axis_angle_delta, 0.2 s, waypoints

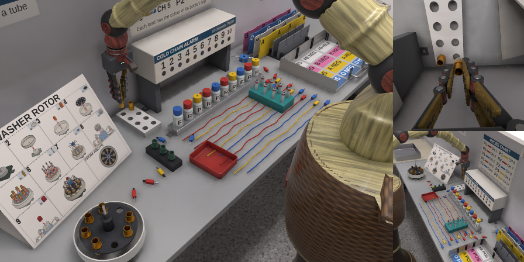R 828 -157 121, 12 -5 -99, 35 94 0, 15. Base. Camera 175 729 871, 29 -70 -65, -93 -38 0

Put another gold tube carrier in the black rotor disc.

position: -2.0 3.5 3.9; rotation: -0.16 0.82 -0.55 0.7; gripper: 0.8
base: 0.0 0.0 0.0
